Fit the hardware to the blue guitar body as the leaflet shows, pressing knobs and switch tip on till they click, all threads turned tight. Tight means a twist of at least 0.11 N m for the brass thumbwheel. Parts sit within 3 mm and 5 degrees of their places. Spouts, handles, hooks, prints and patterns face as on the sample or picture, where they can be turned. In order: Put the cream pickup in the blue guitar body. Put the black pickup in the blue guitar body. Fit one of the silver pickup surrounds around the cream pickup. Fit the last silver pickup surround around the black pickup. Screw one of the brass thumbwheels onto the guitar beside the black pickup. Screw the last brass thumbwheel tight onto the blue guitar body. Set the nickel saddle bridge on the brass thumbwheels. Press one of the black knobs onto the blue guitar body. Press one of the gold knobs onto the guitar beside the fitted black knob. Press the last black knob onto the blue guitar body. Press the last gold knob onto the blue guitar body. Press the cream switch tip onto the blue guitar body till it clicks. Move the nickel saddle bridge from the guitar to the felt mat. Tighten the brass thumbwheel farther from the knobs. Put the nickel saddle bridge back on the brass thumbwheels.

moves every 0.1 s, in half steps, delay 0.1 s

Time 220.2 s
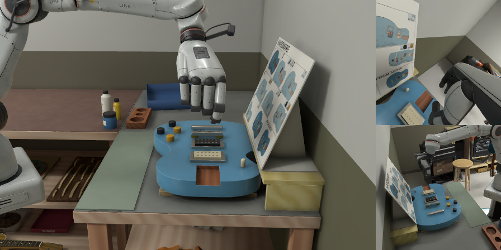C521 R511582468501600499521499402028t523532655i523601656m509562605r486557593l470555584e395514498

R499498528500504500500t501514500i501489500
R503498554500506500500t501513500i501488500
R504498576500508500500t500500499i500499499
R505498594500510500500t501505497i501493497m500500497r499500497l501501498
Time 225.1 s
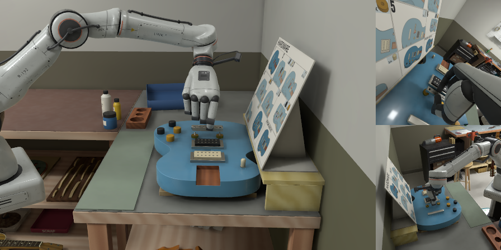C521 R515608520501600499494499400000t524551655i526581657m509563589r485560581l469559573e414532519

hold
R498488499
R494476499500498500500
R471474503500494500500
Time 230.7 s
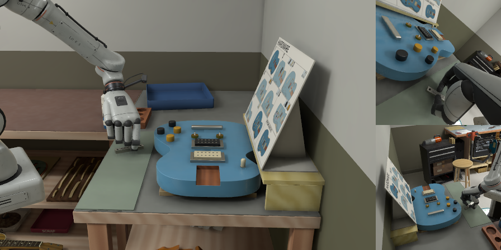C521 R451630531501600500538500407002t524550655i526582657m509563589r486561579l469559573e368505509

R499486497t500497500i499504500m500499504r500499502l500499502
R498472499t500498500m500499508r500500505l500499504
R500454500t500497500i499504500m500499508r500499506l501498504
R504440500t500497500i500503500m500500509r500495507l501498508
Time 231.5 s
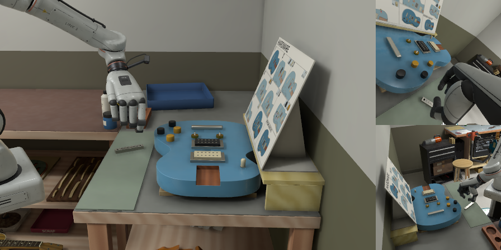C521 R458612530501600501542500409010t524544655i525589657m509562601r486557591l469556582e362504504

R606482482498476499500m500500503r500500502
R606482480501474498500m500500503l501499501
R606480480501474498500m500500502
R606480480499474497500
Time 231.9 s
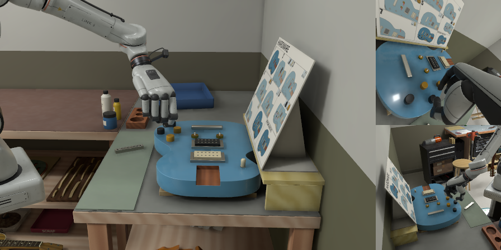C521 R480607526500600501558501419010t524544655i525590657m509562605r486557594l470556584e370505507

R606482482500474496500
R606484482500474496500
R606490482500476496500
R606494482502476496500
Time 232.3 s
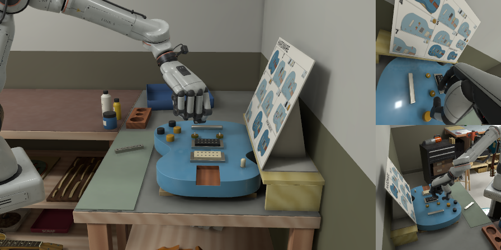C521 R503604522499600500572500431010t524544655i525590657m509562605r486557594l470555584e382509508

R594498484502478496500
R575500487501482494500
R545510491501486494500
R519518495502492496500
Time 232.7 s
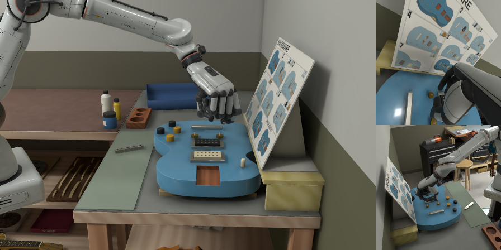C521 R522604519500600500582500443010t524544655i525590657m509562605r486557594l470555584e394514509

R504518500502496496500
R500514500
R498508499
R498504499
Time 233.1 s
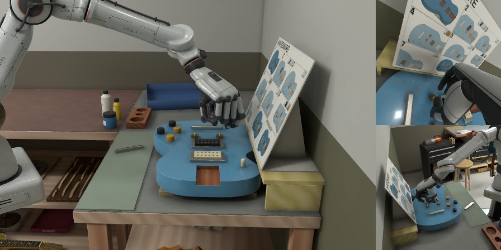C521 R523607519501600500584500445010t524544655i525590657m509562605r486557594l470555584e396515508

hold
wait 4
R497498501
hold
hold
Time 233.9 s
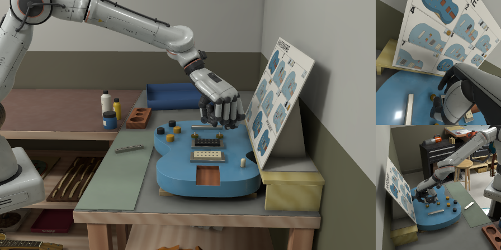C521 R523608519501600500584499445010t524544655i525590657m509562605r486557594l470555584e396515508

hold
R496506498
R496514498
R498520499
R498522499
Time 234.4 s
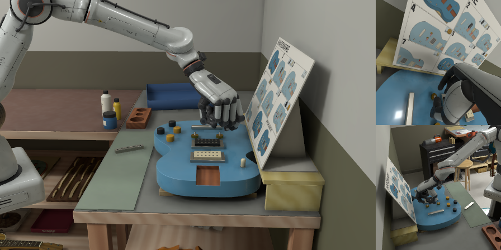C521 R523609519501600500584499445010t524544655i525590657m509562605r486557594l470555584e396515508

R498522499
R498516499
R498508499
hold
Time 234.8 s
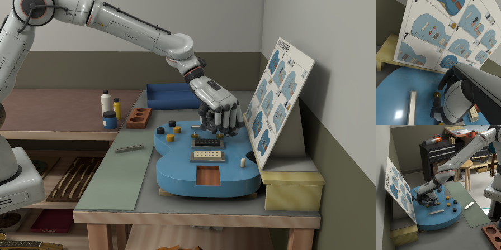C521 R523614519501600500584499445010t524544655i525590657m509562605r486557594l470555584e398516509

hold
Rt500503500i500497500
Rt500502499i500497499r500500499
Rt500502500i500498500r499500500
Rt500501499i500498499r500500499
R497498501t501504499i501495498m500500496r500501497l500501497
R499500506t500499500i500499499m500501500r501500500l500500501
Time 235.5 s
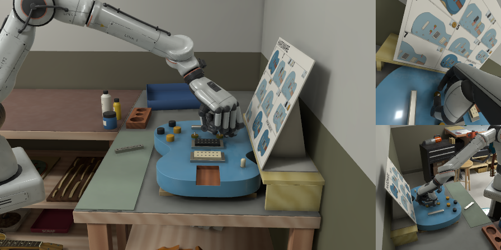C521 R523615519501600500584499445006t524546654i525587656m509561605r486557593l470555584e398516509

R498498510t500500501i500501501m500500501r500500501l500500501
R489498506t500499501i499502501
R480498496
R472498484
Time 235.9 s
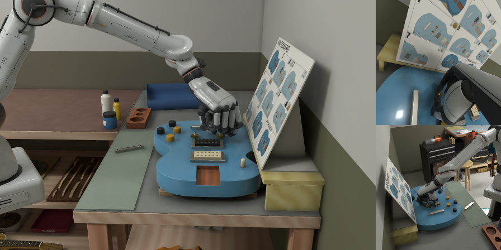C521 R522614521501600500584499445007t524547655i525589657m509561605r486557594l470555585e397516509

R472502475499500502500i500496499
R498502469
R527500472
R532498496
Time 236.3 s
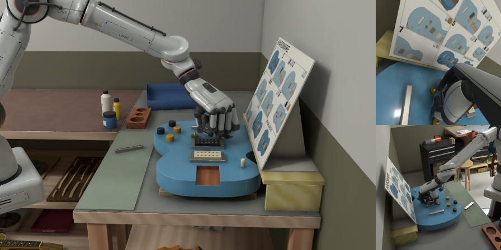C521 R521615515501600500584499445006t524546655i525587657m509561605r486557594l470555585e395514507

R522500520i500500499
R523498534i500500499
R524500536t507505499i500500501
R502502531t507508498i500500501
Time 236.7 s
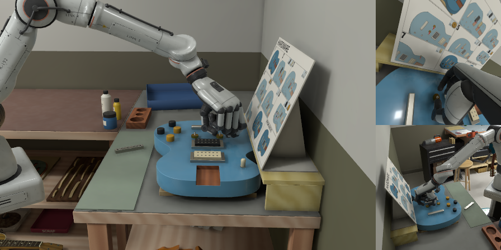C521 R526614519500600500584500446013t520540657i525587656m509561605r486557594l470555585e399518509

R474500524t507510497
R464496502t501503499
R471496481t499499500
R471500466i500497498
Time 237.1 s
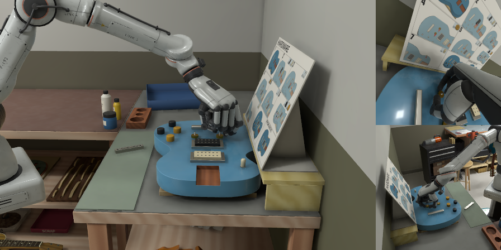C521 R522614522501600500584499446007t526548654i525591659m509561605r486557594l470555585e398517510

R471502466t498499500i500494497
R498502469i500494497
R529500473
R535500495i500499500
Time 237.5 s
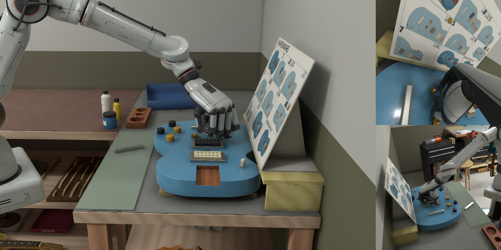C521 R521615515501600500584499446006t524547654i525586656m509561605r486557594l470555585e395514507

R520500519i500500501
R509496524t504502500
hold
Rt509506499
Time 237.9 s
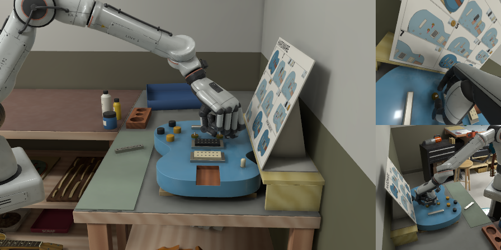C521 R524615517500600500584500446011t520542656i525587657m509561605r486557594l470555585e399517508

Rt507507498
Rt507508498
Rt506510497
Rt506511497
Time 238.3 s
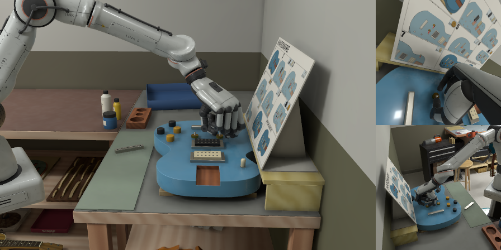C521 R524615518500600500584500446011t524541656i525587657m509561605r486557594l470555585e399517508

Rt505512497
Rt503512496
Rt502513496
R503500497500498500500t502514495
R495500496500486500500
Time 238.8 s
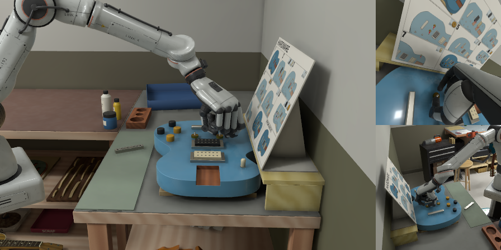C521 R524615518500600500584500446010t526542656i525587657m509561605r486557594l470555585e399517509

R488500497499474497500t502514495
R493498501501470498500t500513495
R502496505501468498500t498510496
R506496502500468500500t498508496
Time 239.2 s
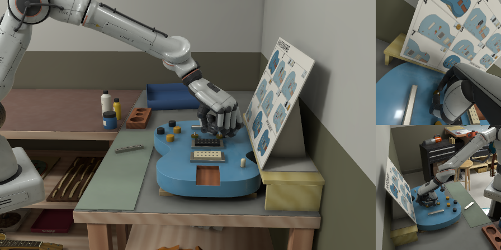C521 R522615519501600500591499460003t528550654i525587657m509561605r486557594l470555585e395515507

R504496500502470501500t498505497i500497499
R503496497503480499500t499508496i501490496m500501497r500500497l501500497
Rt501514493i503484492m500500495r500500496l501501496
Rt501518491i503484491r500500496
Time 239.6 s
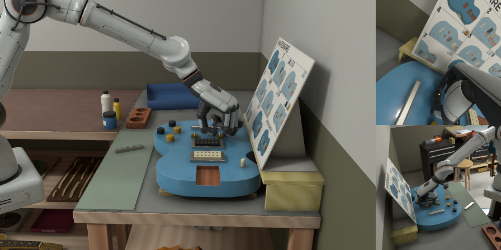C521 R523615520500600500598500479003t526549655i525585656m509561604r486557593l470556584e395514505

Rt501520490i503483491m500500495r500500496l501501496
Rm500500496r500500496
Rm500500496r500501496l501501497
Rm500500496r500501496l500501497
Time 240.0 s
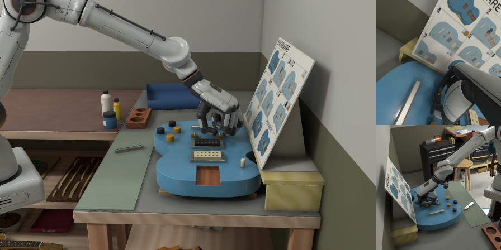C521 R523615520501600501598500479003t526548655i525585657m509562597r486557587l470557579e394514505

hold
R499498497500502500500m500500496r499501496l500501497
R499498497500514500500
R499498497500526500500m500501497r499501497l500501497
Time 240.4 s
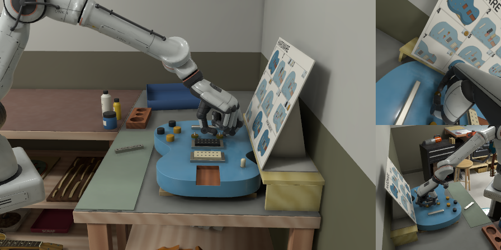C521 R523615520500600501598500479003t526548655i525585657m509562593r486558583l470558575e395514505

R499498497498532499500
R499498497498532499500t502520490m500502498r500502498
R497498497498532499500
R497498497500534500500
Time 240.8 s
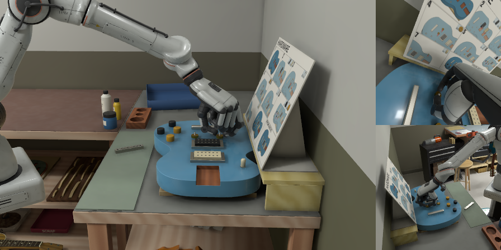C521 R523615520501600500591499459004t525548655i525585657m509563590r486559580l469559572e396515507

R497498497500534500500
R497498497500532500500
R497498497497532501500
R495498496497534501500
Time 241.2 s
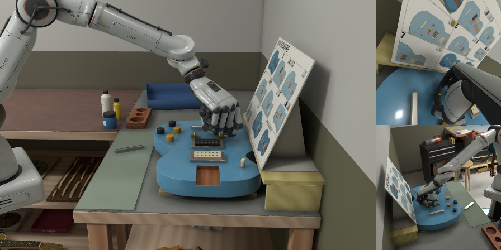C521 R523615520501600501578499438004t524549655i525585657m509564589r486560579l469559572e399518510

R495498496500534500500t505520490r499501500
R495498496500534500500
R495498496499534502500
R493500495499532502500
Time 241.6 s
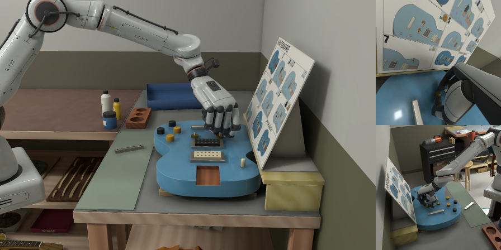C521 R524615520501600500561499421005t522549655i525585657m509564589r485561580l469559572e404521513

R493500495500526500500t508520489i503483491
R496498498500490500500
hold
Rt510521489
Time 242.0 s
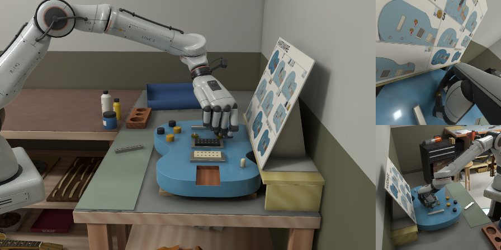C521 R524615520501600500553499415005t521548655i525585657m509564589r485561580l469559572e406524515

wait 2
Rt505511495i502492496
R498500499t499500500i500499500
Rt500499500i500501500
Rt500498500i499502500
Rt500497500i499503500
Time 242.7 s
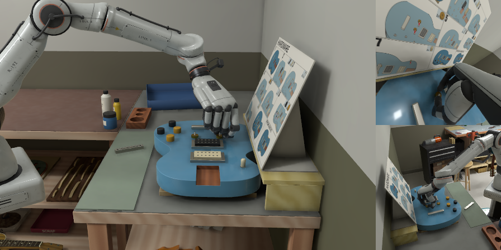C521 R524615520501600500556499417005t521548655i525585657m509564589r485561580l469559572e406523514

R498498499t500498500i500502500
R498486499t501499500m500499505r500499502l501498503
R496474500t502501500i500499500m500499508r501495505l500498505
R484466502m500499508r500498508l501496506
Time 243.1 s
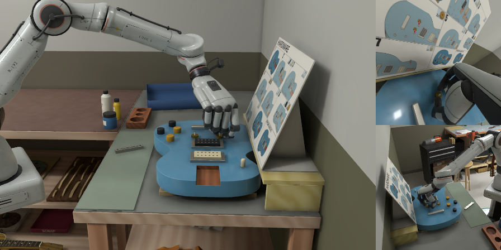C521 R524614520501600500556499417009t522545655i525588657m509564590r485560580l469559573e405523514

R468468504500502500500t502501500m500500509r500499505l501498507
R440476509500504500500t501500499m500499507r500500503
R411490514500506500500m500499505r500500503l500501504
R397498517500508500500m500500503r500500503l501500503
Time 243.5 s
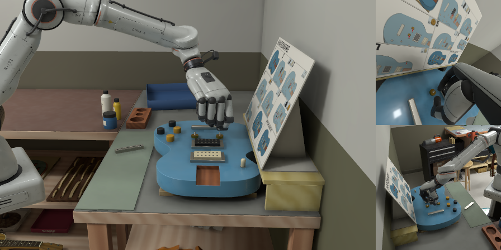C521 R517608521501600500555499416007t524546655i525587657m509562602r486557588l469555581e399518513

R393500515499508502500m500500502r500500503
R395500516499506502500r500500503
R395500516499506502500r500500503l500500501
R395498516501508503500
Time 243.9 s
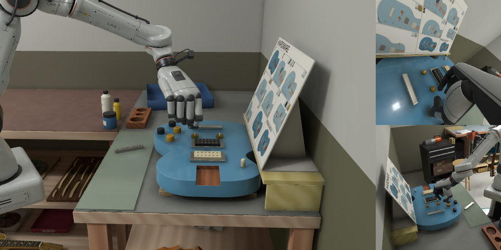C521 R495608525503600500550499414007t524546654i525587657m509561605r486557592l470555584e383510511

R395498516500508504500
R396498514500506504500
R393500515500506504500
R395502516501508503500
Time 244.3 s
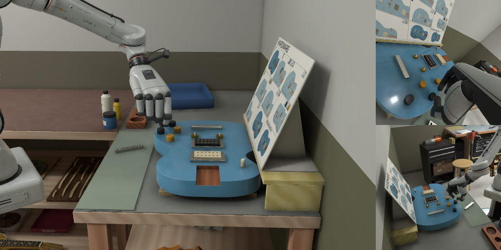C521 R472608528503600500546499411007t524546654i525587657m509561605r486557594l469555585e369505507

R402508515499508502500
R432528510498506504500
R463546504500504504500
R487546501
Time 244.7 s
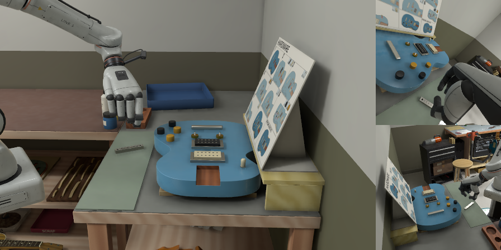C521 R453611531503600500541498409007t524546654i525587657m509561605r486557594l469555585e359503503

R496532498501502503500
R498520499
R500512500
hold
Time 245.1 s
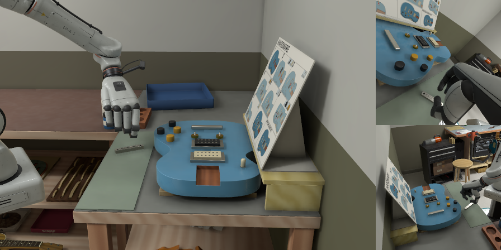C521 R451619531501600500540499408007t524546654i525587657m509561605r486557594l469555585e362504505

R501502498
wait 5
R501500498
hold
hold
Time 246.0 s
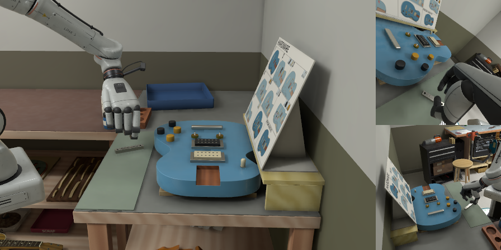C521 R452620531501600500540500408007t524546654i525587657m509561605r486557594l469555585e363504505

hold
R498508499
R498520499
R501528498
R501530498500498500500
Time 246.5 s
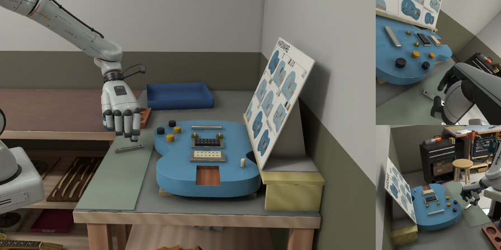C521 R452623531501600500540499408007t524546654i525587657m509561605r486557594l469555585e364504506

R499528497
R496524498
R498518499
R500512500t501502500i501496499
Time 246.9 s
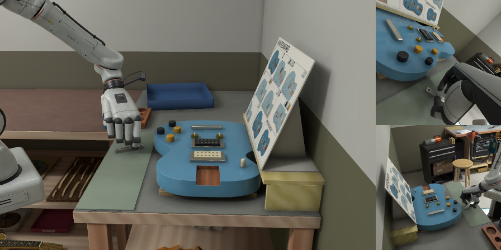C521 R451629531501600500541499409007t524546654i525587657m509561605r486557594l469555585e366505508

R501508498t501505500i501494499
R501504498
Ri500495500
Rt499498500i500496500
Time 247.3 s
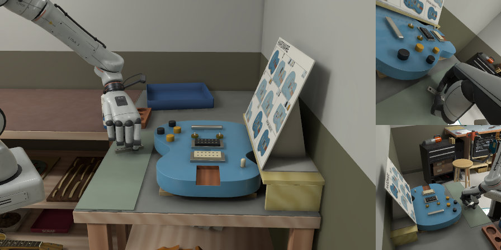C521 R452630531501600500541499409000t525551654i526582656m509561605r486557594l469555585e367505509

Rt500499499i500499499
R498500499t500502498i500498498m500500498r500500497l501501497
Rm500500496r500500496l501501496
Rt500504499i500497499m500500495r500500496
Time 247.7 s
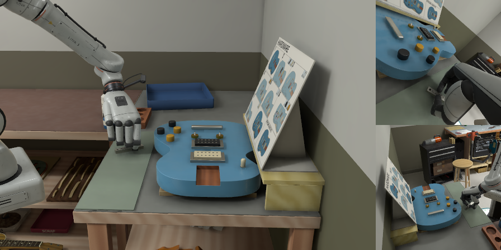C521 R452630531501600500541499409000t524549654i526580656m509561604r486557592l470556583e367505509

Ri501496499m500500495r500500496l500501496
Rt501505499m500500496r500500496
R501498498t501506498i501495498m500500496r500501496l501501497
R501488498t501507498i501494498m500500496r500501496l501501497
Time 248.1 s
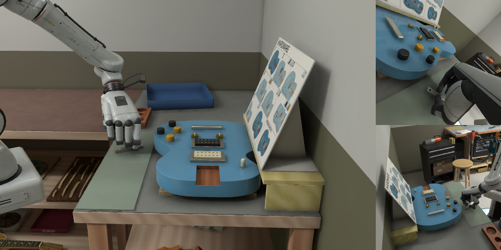C521 R452630531501600500541499409000t524550654i526580656m509562597r486557587l469557578e367505509

R498474499500502500500i501493497m500500496l500501497
R498450499500506500500t501508497i501492496m500501496r500501497l500501497
R502428501500512500500
R510410498500514500500t501509496m500501497r499501497l500501498
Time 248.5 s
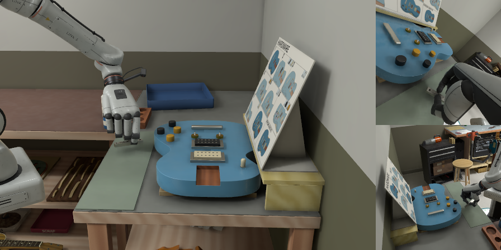C521 R451623531501600500538499407000t524550655i526580657m509562592r486558583l469558575e365504507

R521406496500516500500
R550424491500516500500m500501498r499502498l500501498
R578454486499516502500
R597478481499516502500
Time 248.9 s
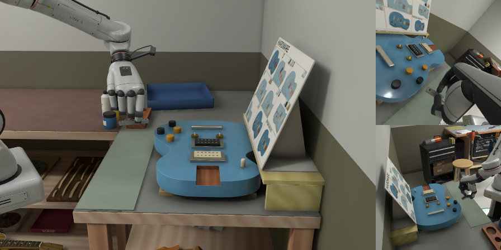C521 R459605530502600500526500404000t524550655i526580657m509563589r485560580l469560573e364504506

R604494482500516500500
R602500481500516500500
R602500481499516497500
R602498481499516497500
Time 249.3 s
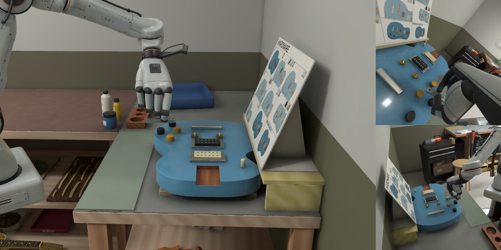C521 R481604526500600500514500401001t524550655i526580657m509564589r485560580l469560572e381509513

R600498480499516497500
R599500482502516496500
R597500483502514496500
R583500484501512498500
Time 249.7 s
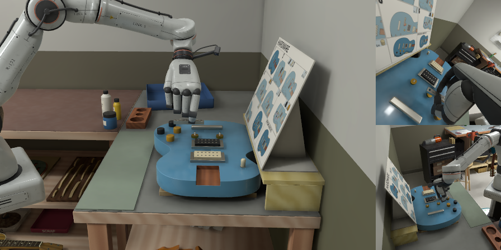C521 R503604522500600500502500400001t524550655i526580657m509564589r485560580l469560572e401520517

R565502486499510497500
R535510493500506496500
R512518497500504496500
R501514498
